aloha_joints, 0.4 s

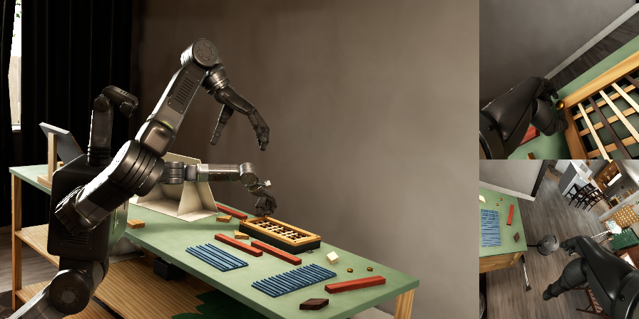R joints 136 44 -69 79 -90 115 -144, 423 -272 1362, 0 0 -100, 100 0 0, 96, tips 15 -12 123, 21 106 124, 4 106 125, -13 107 122, -28 104 102. L joints 73 66 -64 61 55 -61 41, 558 640 908, 1 2 -100, -73 -68 -2, 15, tips 17 -26 106, 17 -68 107, 6 -44 74, -10 -41 65, -22 -39 58. Torso joints 263. Base. Camera 424 -1570 1572, 0 98 -19, 100 1 7
[1.268, 1.156, -1.113, 1.061, 0.962, -1.071, 0.721, 0.15, 0.017, -0.026, 0.106, 0.017, -0.068, 0.107, 0.006, -0.044, 0.074, -0.010, -0.041, 0.065, -0.022, -0.039, 0.058, 2.377, 0.760, -1.205, 1.384, -1.579, 2.009, -2.506, 1.00, 0.015, -0.012, 0.123, 0.021, 0.106, 0.124, 0.004, 0.106, 0.125, -0.013, 0.107, 0.122, -0.028, 0.104, 0.102, 0.263, 0.000, 0.000, 0.000]

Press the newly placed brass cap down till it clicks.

[1.271, 1.157, -1.109, 1.071, 0.900, -1.032, 0.753, 0.16, 0.017, -0.026, 0.106, 0.017, -0.068, 0.107, 0.006, -0.044, 0.074, -0.010, -0.041, 0.066, -0.021, -0.039, 0.059, 2.377, 0.760, -1.205, 1.384, -1.579, 2.009, -2.506, 1.00, 0.015, -0.012, 0.123, 0.021, 0.106, 0.124, 0.004, 0.106, 0.125, -0.013, 0.107, 0.122, -0.028, 0.104, 0.102, 0.263, 0.000, 0.000, 0.000]
